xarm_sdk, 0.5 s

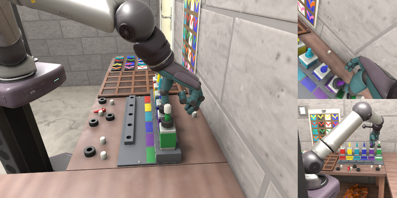R 705 -72 104, -6 -4 -100, 84 53 -8, 40, tips 12 22 124, 24 76 125, 6 77 126, -10 40 66, -21 39 59. Base. Camera 797 -510 370, -32 82 -47, 94 34 -4
arm.set_servo_cartesian([704.8, -71.9, 104.2, -175.7, 0.2, 122.4])
arm.set_gripper_position(353)
arm.move_thumb(11.8, 21.7, 123.9)
arm.move_index(23.9, 76.5, 125.4)
arm.move_middle(6.4, 76.7, 125.6)
arm.move_ring(-9.7, 40.0, 66.1)
arm.move_little(-21.1, 39.5, 59.2)
base.move(0.0, 0.0, 0.0)

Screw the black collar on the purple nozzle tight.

arm.set_servo_cartesian([670.0, -75.0, 107.1, -182.2, 3.2, 121.9])
arm.set_gripper_position(429)
arm.move_thumb(19.6, 13.7, 124.6)
arm.move_ring(-9.7, 39.9, 66.1)
arm.move_little(-20.9, 39.5, 59.3)
base.move(-0.2, 0.0, 0.0)
